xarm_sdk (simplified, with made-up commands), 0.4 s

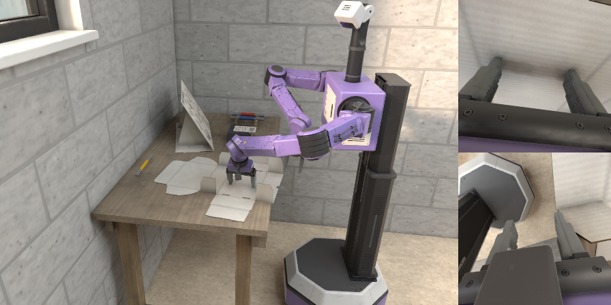R 271 81 36, 7 -2 -100, 97 -22 8, 55. L 488 192 19, -8 -34 -94, 97 -22 0, 88. Base. Camera 452 1560 801, 6 -90 -43, -100 -7 0
right.set_servo_cartesian([271.0, 80.7, 35.9, 175.6, 0.2, 77.2])
right.set_gripper_position(497)
left.set_servo_cartesian([488.2, 192.0, 18.8, 179.9, 20.2, 77.1])
left.set_gripper_position(794)
base.move(0.0, 0.0, 0.0)

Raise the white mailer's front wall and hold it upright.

right.set_servo_cartesian([291.3, 76.7, 66.4, 174.0, 0.3, 77.2])
left.set_servo_cartesian([487.3, 190.6, 9.6, 180.1, 20.4, 77.2])
left.set_gripper_position(796)
